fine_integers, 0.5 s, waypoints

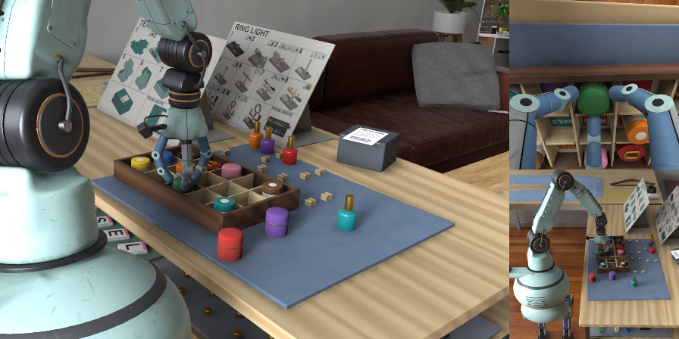R 134 -361 63, 0 -1 -100, 89 -45 1, 42, tips 0 -30 146, 25 14 146, -24 14 146. Base. Camera -789 271 518, 70 -62 -36, -64 -76 6
13400,-36122,6345,26711,16357,-85,4167,0,-2964,14598,2497,1399,14600,-2450,1403,14595,0,0,0

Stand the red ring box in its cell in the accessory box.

12052,-35827,8334,26713,16356,-85,5208,0,-3388,14698,2984,1748,14701,-2996,1697,14696,4,-15,-1
